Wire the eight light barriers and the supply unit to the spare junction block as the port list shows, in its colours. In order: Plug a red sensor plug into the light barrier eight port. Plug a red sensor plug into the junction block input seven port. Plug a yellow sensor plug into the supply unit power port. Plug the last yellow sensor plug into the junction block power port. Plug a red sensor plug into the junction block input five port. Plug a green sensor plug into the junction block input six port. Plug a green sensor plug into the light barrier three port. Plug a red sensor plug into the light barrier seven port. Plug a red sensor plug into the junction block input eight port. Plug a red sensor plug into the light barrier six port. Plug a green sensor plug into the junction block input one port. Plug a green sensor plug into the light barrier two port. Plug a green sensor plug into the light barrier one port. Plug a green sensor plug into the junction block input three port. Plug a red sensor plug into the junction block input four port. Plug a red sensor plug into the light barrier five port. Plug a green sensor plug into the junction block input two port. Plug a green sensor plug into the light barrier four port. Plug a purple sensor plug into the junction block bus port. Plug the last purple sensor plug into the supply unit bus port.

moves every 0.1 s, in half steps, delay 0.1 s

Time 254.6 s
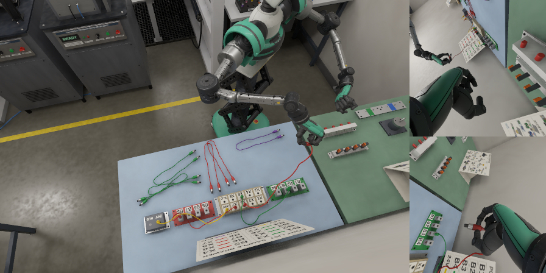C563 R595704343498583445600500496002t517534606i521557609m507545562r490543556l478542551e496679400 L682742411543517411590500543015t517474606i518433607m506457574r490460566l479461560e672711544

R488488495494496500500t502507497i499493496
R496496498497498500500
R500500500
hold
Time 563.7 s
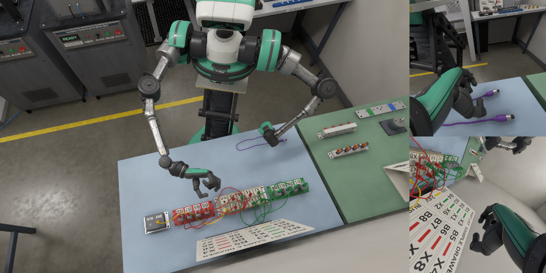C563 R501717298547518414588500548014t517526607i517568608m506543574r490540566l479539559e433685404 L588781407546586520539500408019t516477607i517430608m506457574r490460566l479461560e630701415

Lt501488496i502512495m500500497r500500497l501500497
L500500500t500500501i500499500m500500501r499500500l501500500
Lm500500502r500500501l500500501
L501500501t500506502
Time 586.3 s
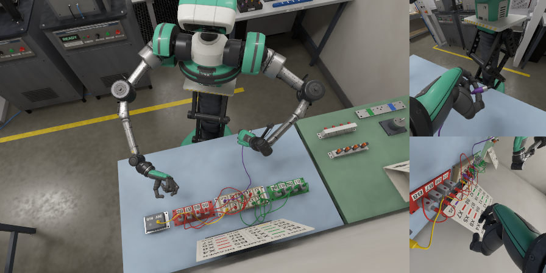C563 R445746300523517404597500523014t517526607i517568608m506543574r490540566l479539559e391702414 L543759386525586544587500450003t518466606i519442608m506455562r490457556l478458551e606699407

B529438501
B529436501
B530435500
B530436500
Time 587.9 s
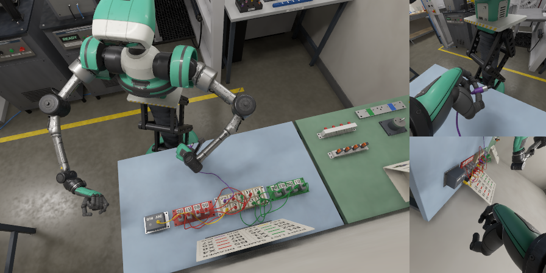C563 R376746283523517404597500524014t517526607i517568608m506543574r490540566l479539559e321702396 L473759369525586544587500450003t518466606i519442608m506455562r490457556l478458551e535699390

hold
hold
hold
hold
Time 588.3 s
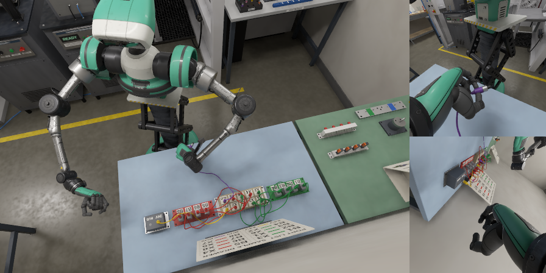C563 R375746283523517404597499524014t517526607i517568608m506543574r490540566l479539559e321702397 L472759368525586544587500450003t518466606i519442608m506455562r490457556l478458551e535699390

L495496488494496503500
L484492474487488506500
L469486450477480510500
L456482430465470515500
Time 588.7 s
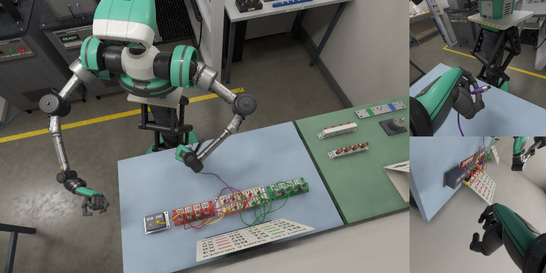C563 R375746283523517404597500524014t517526607i517568608m506543574r490540566l479539559e321702397 L469758363519591538590499457003t518466606i519442608m506455562r490457556l478458551e536698390

L447482411455464516500t500495498i501507496
L442486399450458516500t500493497i501508495
L437490393444456512500t500492496i502510494
L434494390441456509500t500490496i502511494
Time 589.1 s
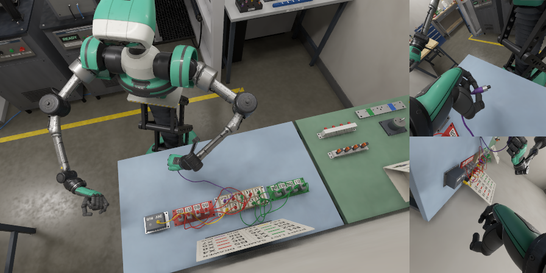C563 R375746283523517404597500524014t517526607i517568608m506543574r490540566l479539559e321702397 L457756342503600508599498485003t518466606i518442607m506455562r490457556l478458551e536697390

L435498389442456504500t501489495i502511493
L435500392442456501500t501488494i502512492e475516472
L435504392442458495500i503512493
L435506392441458491500i501512493
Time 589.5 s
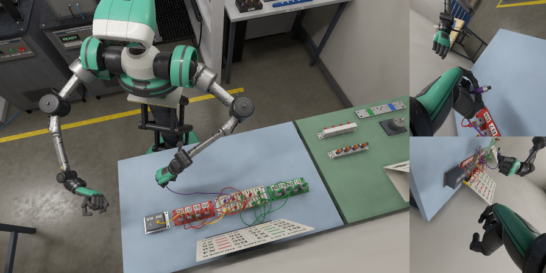C563 R375746283523517404597500524014t517526607i517568608m506543574r490540566l479539559e321702397 L444756317507595470599498516002t516466606i527444607m506455562r490457556l478458551e530701384

L435512392443458487500t503488494
L437518390443456484500
L441528392445456477500
L446534395448456474500t506488494i494511493
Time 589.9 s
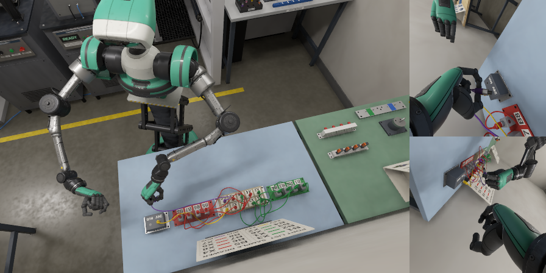C563 R375746283523517404597500524014t517526607i517568608m506543574r490540566l479539559e321702397 L433759293531576443589498546001t515465606i527445606m506455562r490457556l478458551e511715374

L457540407452460473500
L466544423458466474500
L477536448470476479500
L488524468480484486500
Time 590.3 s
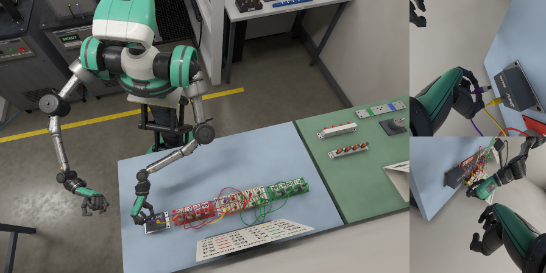C563 R375746283523517404597499524014t517526607i517568608m506543574r490540566l479539559e321702397 L427767276558552437574499567003t519466606i520443608m506455562r490457556l478458551e486723370

L497512484i501512492
L500506497495498497500
Lt502489495i501510494
Lt501493497i501506497
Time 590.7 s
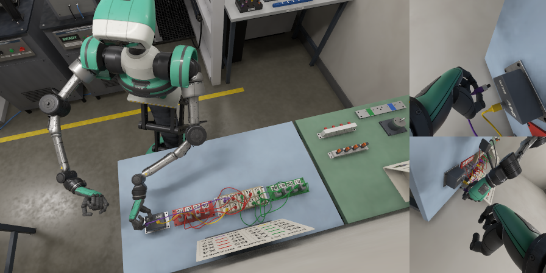C563 R375746283523517404597500524014t517526607i517568608m506543574r490540566l479539559e321702397 L427768274561547436572500570003t520466606i518443607m506455562r490457556l478458551e481724370

Lt500495498i501504498
hold
L500500500501500499500i501505497
L503506500504500496500t499495498i501506497
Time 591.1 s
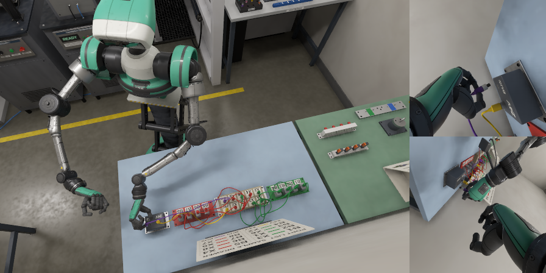C563 R375746283523517404597499524014t517526607i517568608m506543574r490540566l479539559e321702397 L427768274561547436572500569004t521467606i519442608m506455562r490457556l478458551e481724370

L506512500509500492500
L507516502509500489500e493492493
L504516502509500489500
L503512500
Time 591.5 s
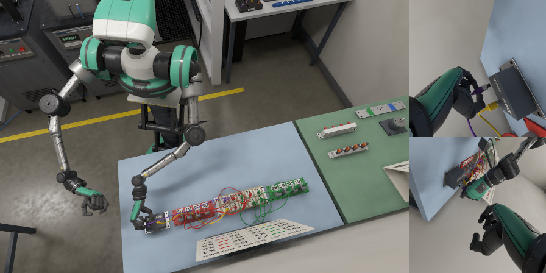C563 R375746283523517404597499524014t517526607i517568608m506543574r490540566l479539559e321702397 L428771275565546439572491569004t520467606i518442608m506455562r490457556l478458551e480723369

L501510501
L501510501
L500510503
L498512504
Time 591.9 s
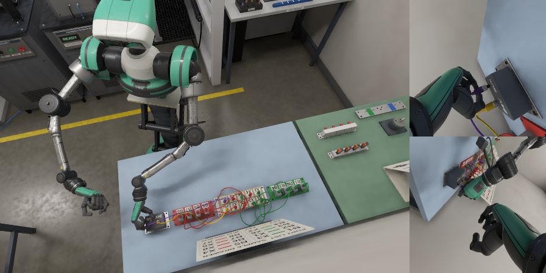C563 R375746283523517404597500524014t517526607i517568608m506543574r490540566l479539559e321702397 L428773275565546440572490569004t519467606i518442608m506455562r490457556l478458551e479723369

L498514504t500493497i501507497
Lt501492496i502508496
L501508501501500499500t501490496i502509495
Lt502489495i502511494
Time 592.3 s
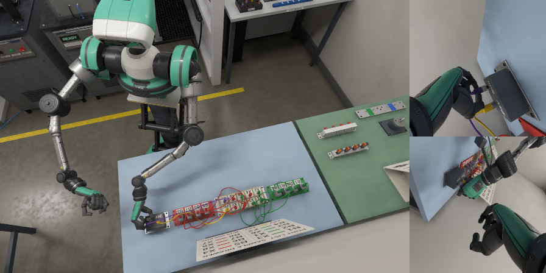C563 R375746283523517404597499524014t517526607i517568608m506543574r490540566l479539559e321702397 L427774275565546440572490569003t518466606i519442607m506455562r490457556l478458551e478724369

Lt502488494i502512493
Lt502485492i503515491
L501502501500500500500t503481489i504519488
L501500501500500503500t503480489i504520487
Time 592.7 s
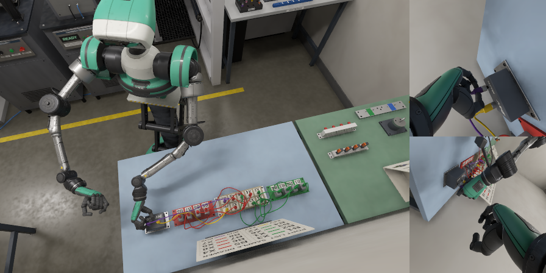C563 R375746283523517404597499524014t517526607i517568608m506543574r490540566l479539559e321702397 L427774275565546440572490569002t518465605i519442607m506455562r490457556l478458551e479724369

L501500501497500503500
L503502500497500503500
L501506501t503480488i505520486
L503512503
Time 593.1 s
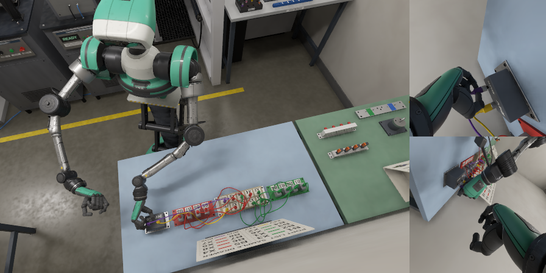C563 R375746283523517404597500524014t517526607i517568608m506543574r490540566l479539559e321702397 L428774275564547439572492569002t518465605i518442607m506455562r490457556l478458551e479724369

L503518503500500500500
L503526503
L504532504
L504536504
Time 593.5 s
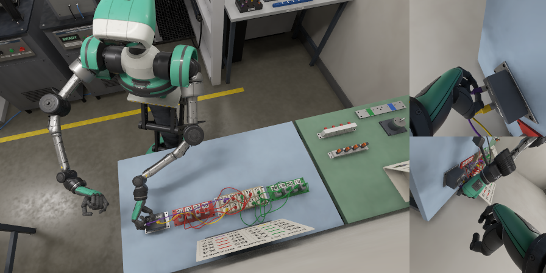C563 R375746283523517404597500524014t517526607i517568608m506543574r490540566l479539559e321702397 L427776275564547438572493569002t517465605i518442607m506455562r490457556l478458551e478725370

L503530503t503480489i505520487
L503526503
L501514501
L503504500
